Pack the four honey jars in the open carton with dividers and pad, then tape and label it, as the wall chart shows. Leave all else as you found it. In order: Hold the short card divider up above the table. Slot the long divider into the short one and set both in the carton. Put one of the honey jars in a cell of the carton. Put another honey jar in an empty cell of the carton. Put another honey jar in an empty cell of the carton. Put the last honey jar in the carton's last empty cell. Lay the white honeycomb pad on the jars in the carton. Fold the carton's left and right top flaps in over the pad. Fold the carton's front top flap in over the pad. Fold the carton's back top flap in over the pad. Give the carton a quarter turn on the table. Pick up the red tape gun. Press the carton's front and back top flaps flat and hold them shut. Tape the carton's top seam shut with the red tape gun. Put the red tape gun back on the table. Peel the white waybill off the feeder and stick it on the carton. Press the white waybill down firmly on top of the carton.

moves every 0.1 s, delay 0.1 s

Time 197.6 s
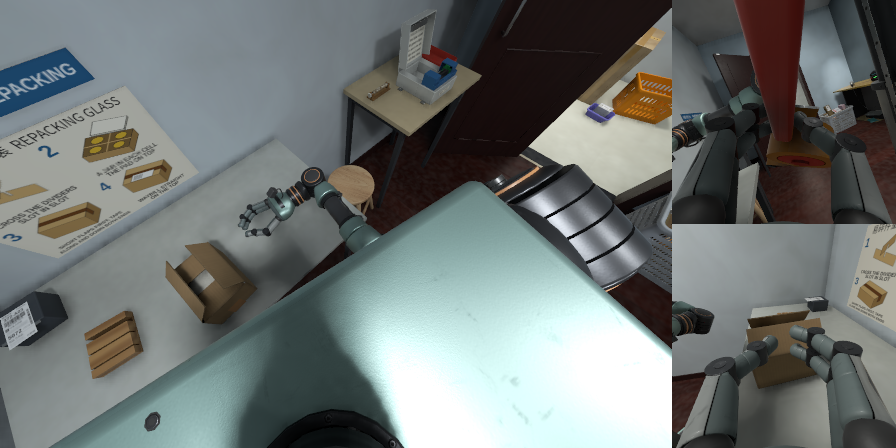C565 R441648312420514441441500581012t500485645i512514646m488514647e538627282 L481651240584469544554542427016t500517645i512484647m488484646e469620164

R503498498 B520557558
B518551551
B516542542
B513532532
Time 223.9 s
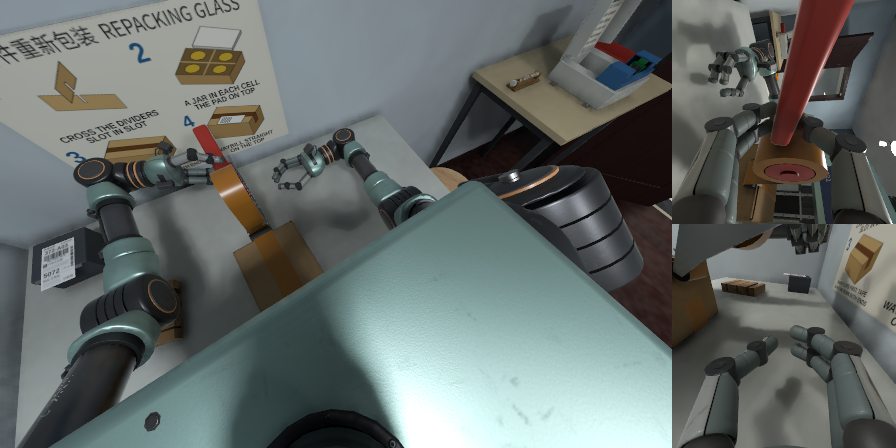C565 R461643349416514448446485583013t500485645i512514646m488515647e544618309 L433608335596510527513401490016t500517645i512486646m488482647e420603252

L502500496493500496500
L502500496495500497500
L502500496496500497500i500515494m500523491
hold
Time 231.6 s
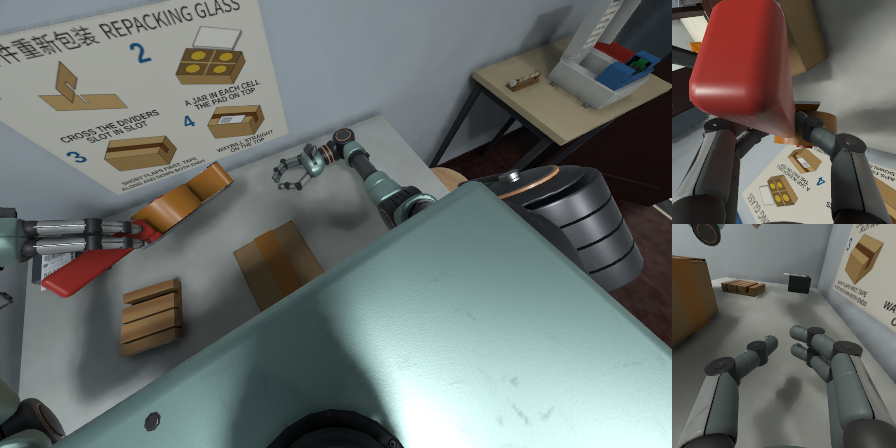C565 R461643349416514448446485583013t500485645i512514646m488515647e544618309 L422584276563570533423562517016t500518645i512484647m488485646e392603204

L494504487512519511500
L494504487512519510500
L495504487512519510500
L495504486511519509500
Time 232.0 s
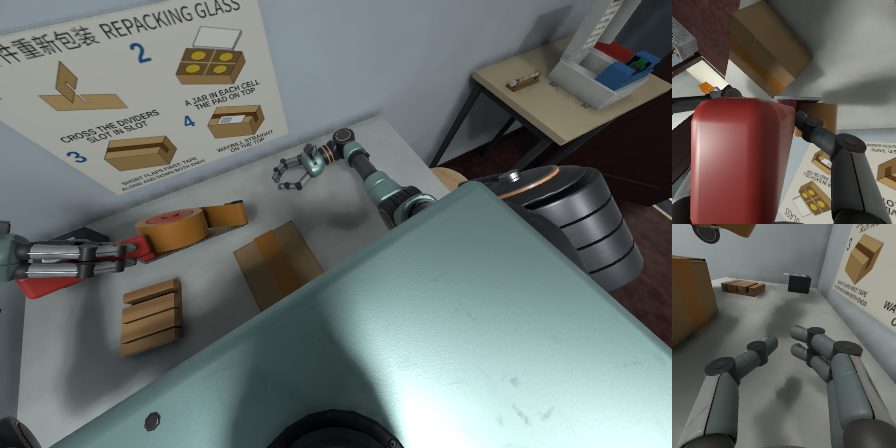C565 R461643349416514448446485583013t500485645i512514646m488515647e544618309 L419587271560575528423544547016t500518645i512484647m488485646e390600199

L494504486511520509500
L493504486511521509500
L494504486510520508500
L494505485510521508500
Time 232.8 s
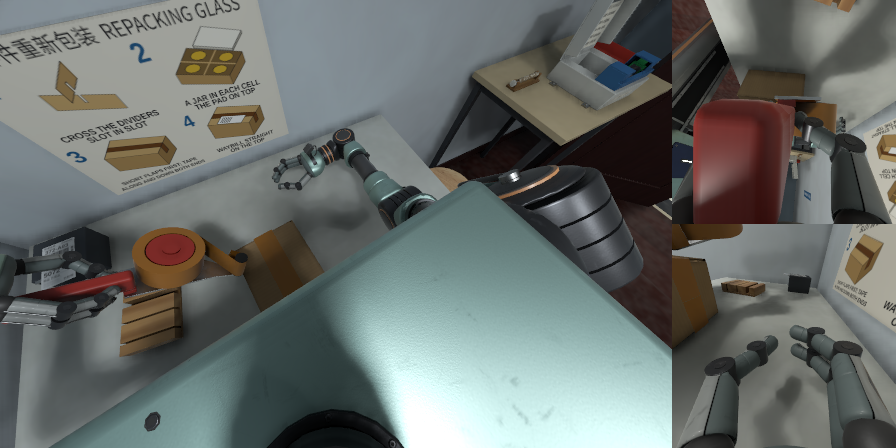C565 R461643349416514448446485583013t500485645i512514646m488515647e544618309 L413592260554582516456512589016t500518645i512484647m488485646e386593188

L492506483508520504500
L494504486506515503500
L496502490505511502500
L498500495503506501500
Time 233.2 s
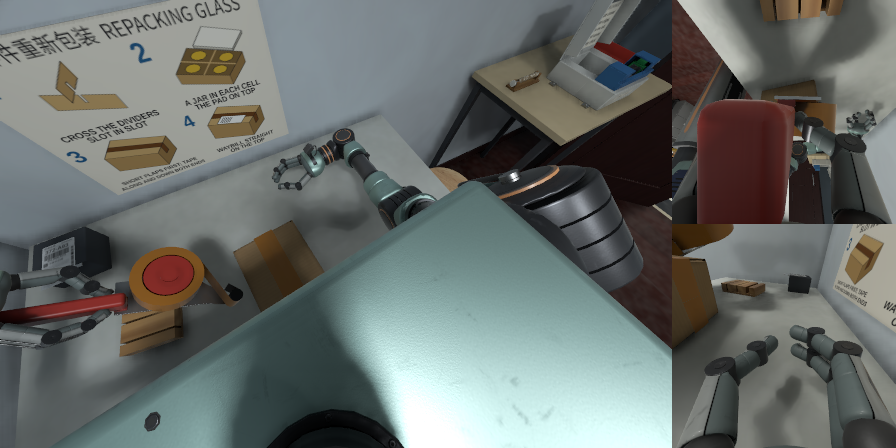C565 R461643349416514448446485583013t500485645i512514646m488515647e544617309 L410596253552585510483499599016t500518645i512484647m488485646e384585177

L500499498
hold
hold
R501498499 L501497499
R501493499e499494501 L501492499e501499504
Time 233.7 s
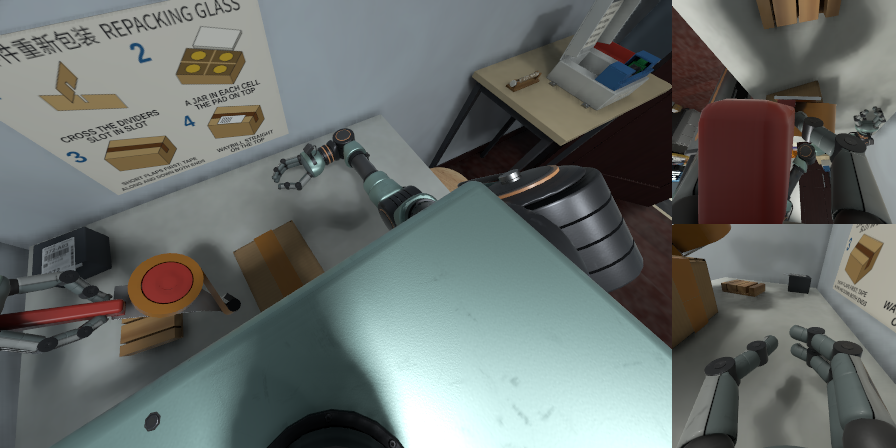C565 R461643349416514448446485583013t500485645i512514646m488515647e544618309 L409596252552585509486498599016t500518645i512484647m488485646e384584177

R501486499e499486501 L501484499e501491504
R501479500e499480501 L501478500e500484503
R502477500e499478501 L501476499e500481502
R502481499e499479501 L501480499e501482501
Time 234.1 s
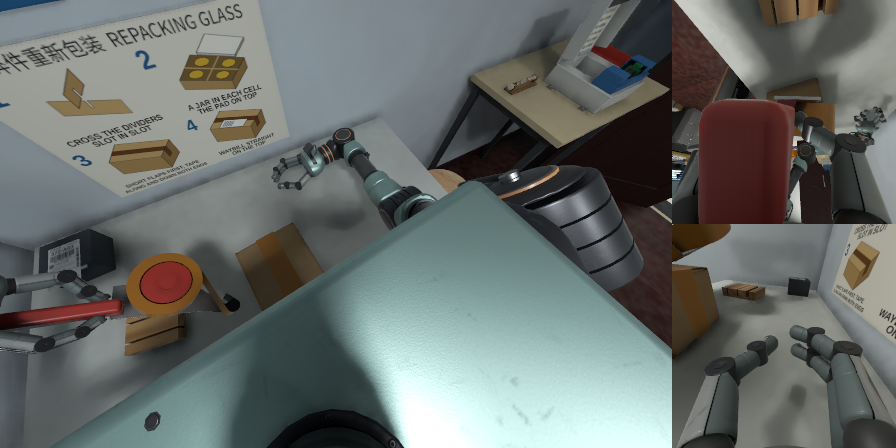C565 R461642349416514448446485583013t500485645i512514646m488515647e544617309 L409595252552585509486498599016t500518645i512484647m488485646e384584178

R501488499e498485501 L501487499e501488500
Re498493501 Le501497500
hold
hold
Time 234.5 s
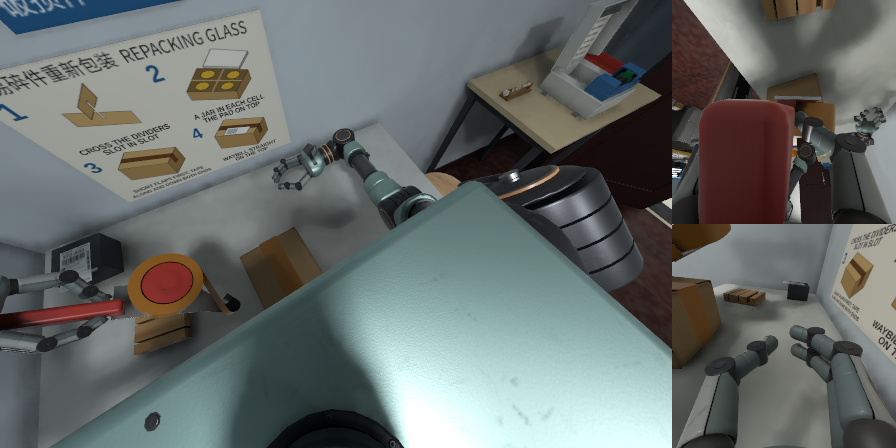C565 R461643349416514448446485583013t500485645i512514646m488515647e544618309 L409596252552585509486498599016t500518645i512484647m488485646e384585177

hold
hold
B500499497
B499498490
B497496480
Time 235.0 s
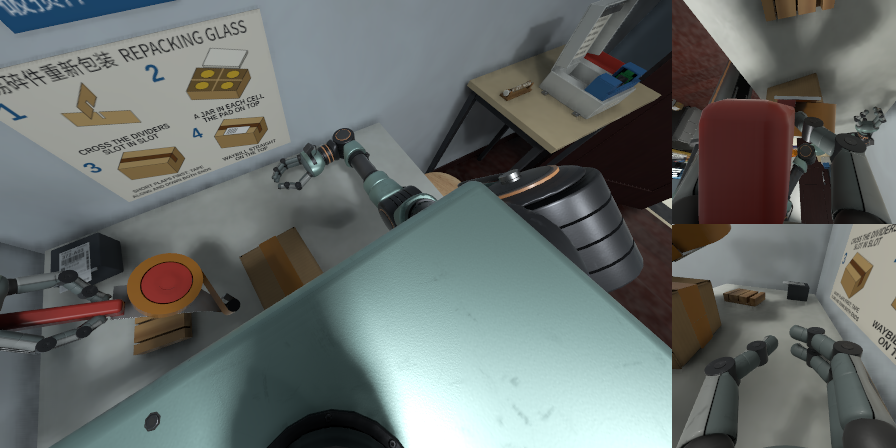C565 R461642349416514448446485583013t500485645i512514646m488515647e545618309 L409596252552585509486498599016t500518645i512484647m488485646e384585178

B495493471
B494491462
B493489453
Lt500476489m500517493 B492487445
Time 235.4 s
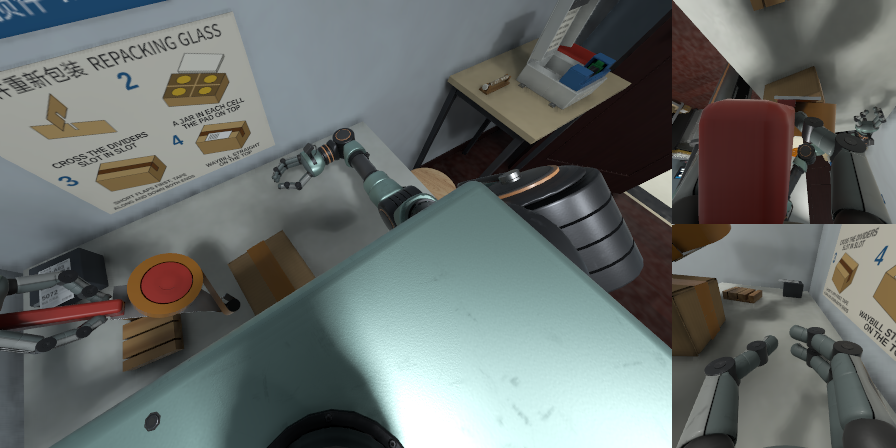C565 R461642349416514448446485583013t500485645i512514646m488515647e547618309 L409596252552585509486498599016t500518645i512484647m488485646e384585180

B490485437
B489485433
B488484426
B488483422
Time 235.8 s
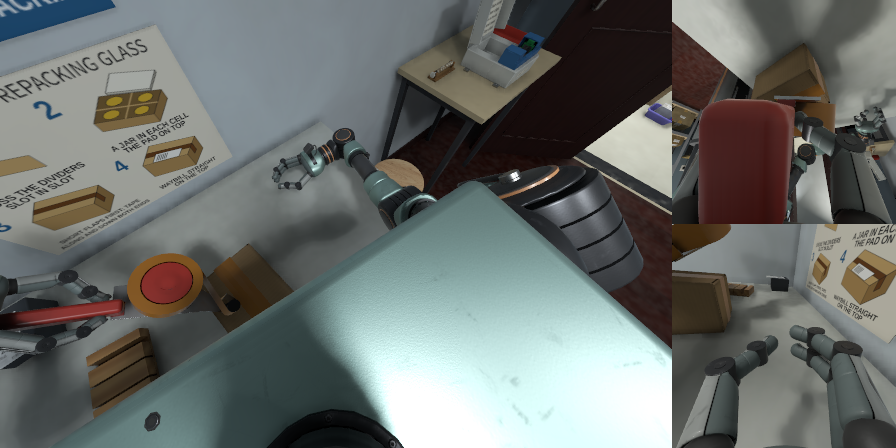C565 R461642349416514448446485583013t500485645i512514646m488515647e548618308 L409596252552585509486498599016t500518645i512484647m488485646e384585181

B488482419
B487481417
B487481415
B486481413
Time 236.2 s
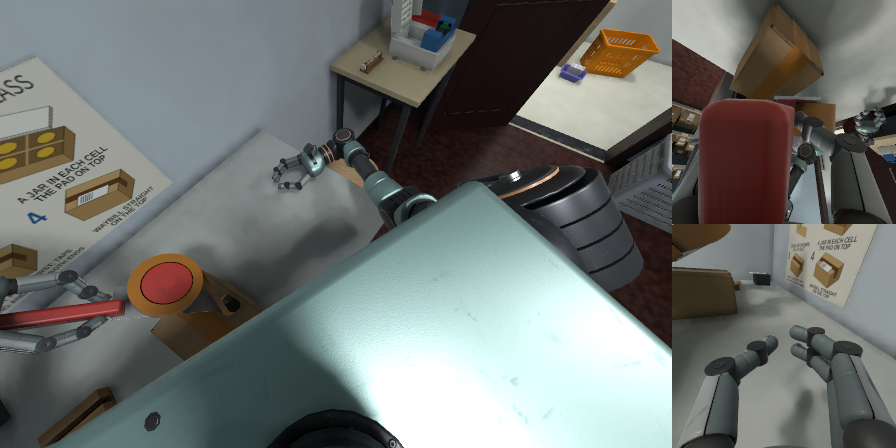C565 R461642349416514448446485583013t500485645i512514646m488515647e548617308 L409596252552585509486498599016t500518645i512484647m488485646e384585181

B487482416
B487482420
B488482421
B488484427
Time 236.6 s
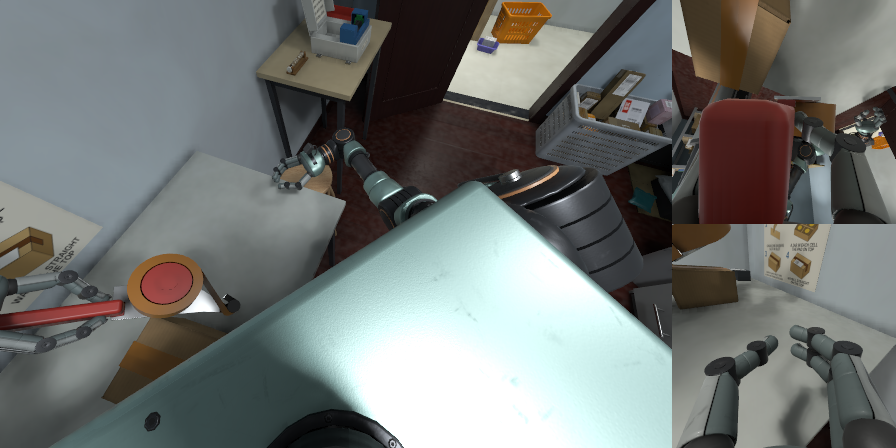C565 R461642349416514448446485583013t500485645i512514646m488515647e547618308 L409596252552585509486498599016t500518645i512484647m488485646e384585181

B489485431
B490486438
B492487446
B493489454
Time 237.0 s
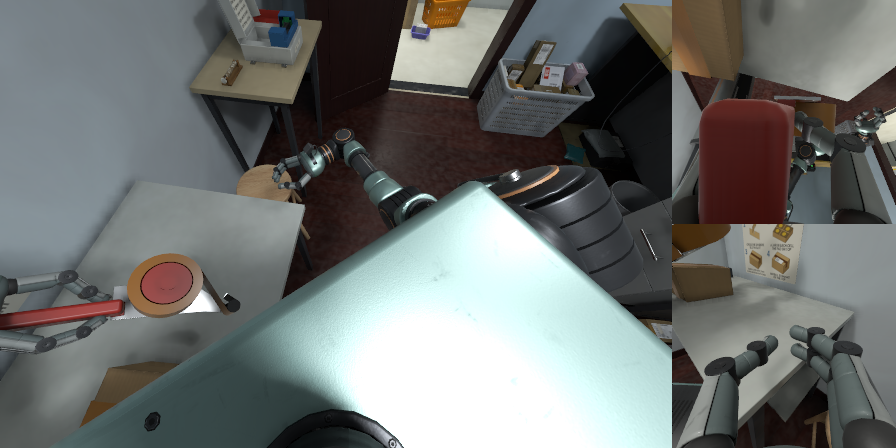C565 R460642349416514448446485583013t500485645i512514646m488515647e546618309 L409596252552585509486498599016t500518645i512484647m488485646e383585180

B495491460
B496494470
B497496480
B498498490
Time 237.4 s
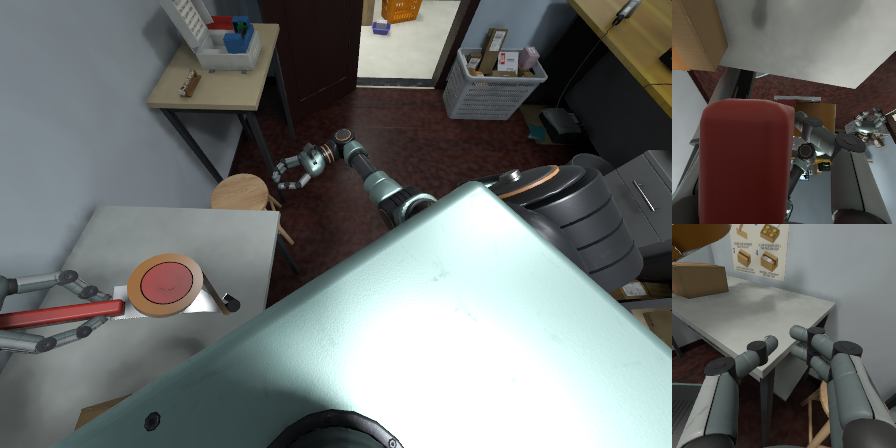C565 R460642349416514448446485583013t500485645i512514646m488515647e544617309 L409596252552585509486498599016t500518645i512484647m488485646e383585178

hold
hold
hold
hold
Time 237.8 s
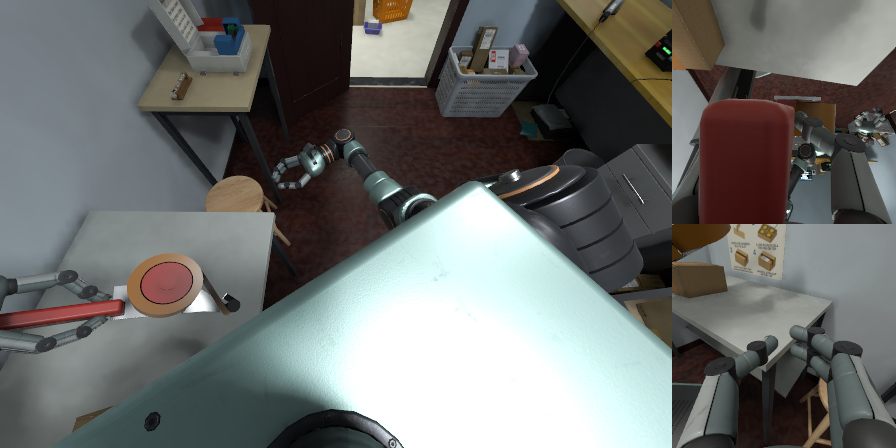C565 R461642349416514448446485583013t500485645i512514646m488515647e544618309 L409596252552585509486498599016t500518645i512484647m488485646e384585178

hold
hold
R501503499e499504501 L501502499e500507502
R501510499e499511501 L501510499e500514503
R501518500e499518501 L501517499e500521502
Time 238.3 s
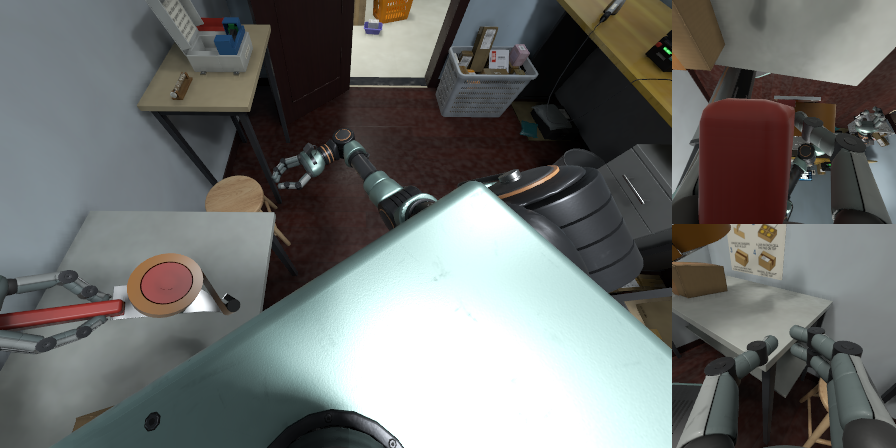C565 R460642349416514448446485583013t500485645i512514646m488515647e544618309 L409596252552585509486498599016t500518645i512484647m488485646e384586178

R501524500e498521501 L501522499e501524501
R501528500e497522502 L501527499e501525499
R501527499e498522501 L501526499e501525499
R501524499e498522501 L501523499e501525501
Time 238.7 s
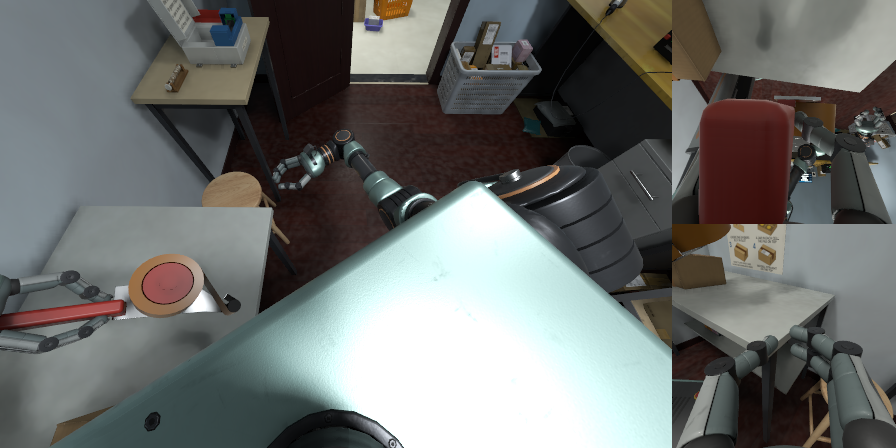C565 R461644349416514448446485583013t500485645i512514646m488515647e543617310 L409597252552585509486498599016t500518645i512484647m488485646e384585177

R501520499e499521501 L501519499e500523502
R501521499e499521501 L501520499e500523502
R501520499e499521501 L501519499e500522502
R501521499e499521501 L501520499e500523502
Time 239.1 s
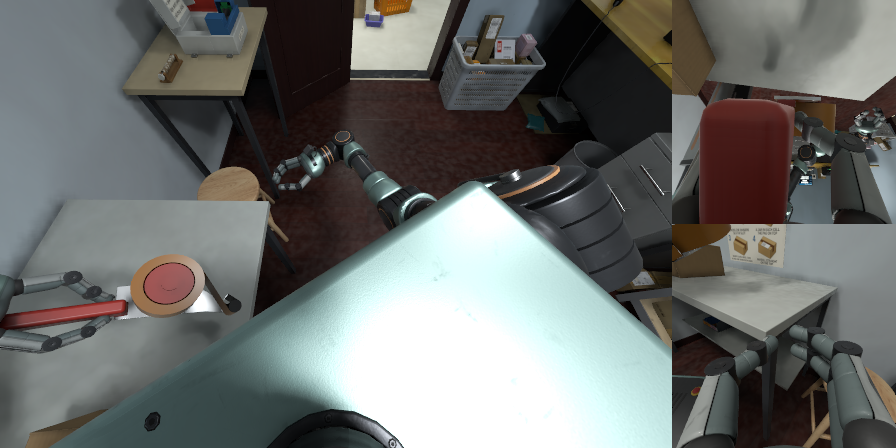C565 R461644349416514448446485583013t500485645i512514646m488515647e543617310 L409598252552585509486498599016t500518645i512484647m488485646e384585177

R501520500e499522501 L501519499e500524502
R501515500e501522500 L501515499e499523504
R501509500e501516500 L501508499e499517504
hold
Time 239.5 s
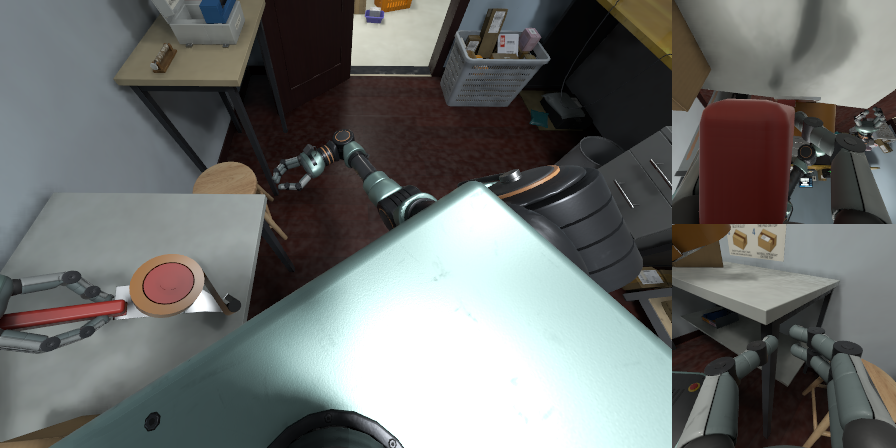C565 R460643349416514448446485583013t500485645i512514646m488515647e544617310 L409597252552585509486498599016t500518645i512484647m488485646e384585177

L501498499
hold
R501500499
hold
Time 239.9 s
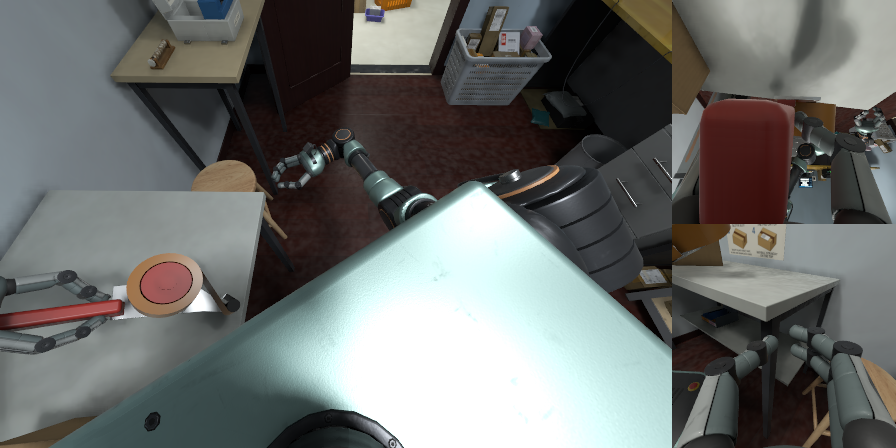C565 R460642349416514448446485583013t500485645i512514646m488515647e544617309 L409596252552585509486498599016t500517645i512484647m488485646e383584177

L499499498499499499500
L495501495497498498500
L490505492494496497500
L486510489492495497500
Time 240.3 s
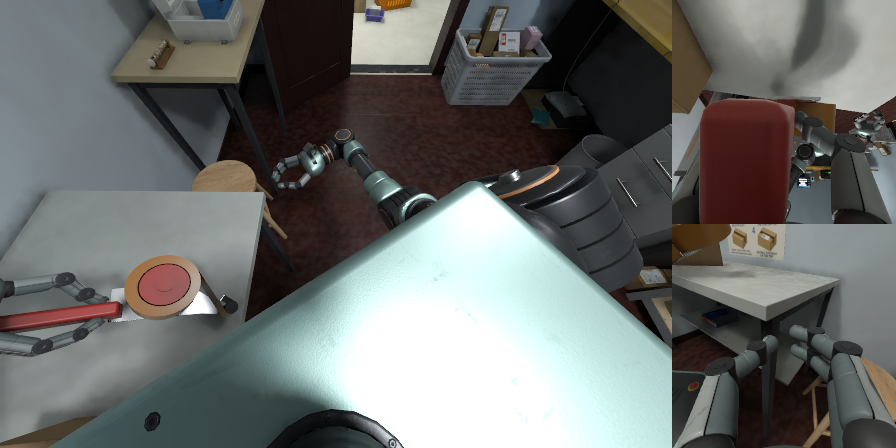C565 R460642349416514448446485583013t500485645i512514646m488515647e544617309 L407597251553585507484501599016t500518645i512484647m488485646e383583176

L484515489493495499500
L486519492495497501500
L488521494498499503500
L490522495499500504500
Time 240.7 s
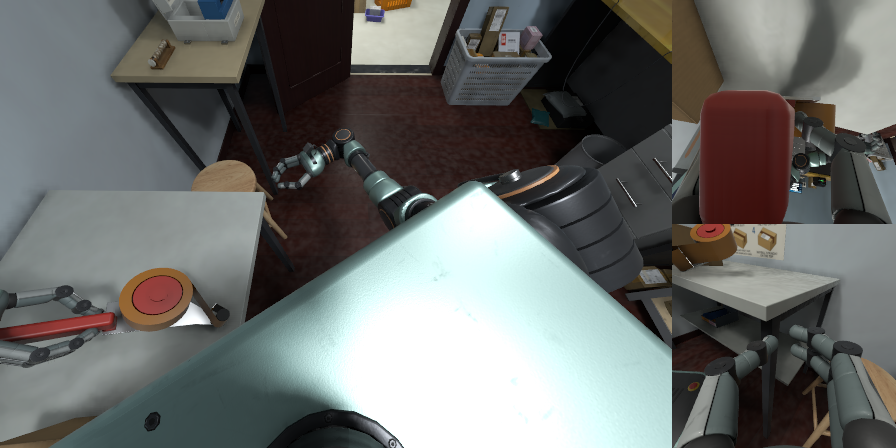C565 R460642349416514448446485583013t500485645i512514646m488515647e544617309 L401605247552585502478511597016t500518645i512484647m488485646e385582172

L490524495499500505500
L490524495499500505500
L491524496499500506500t500476488i500518493m500515494
L492524496498500506500
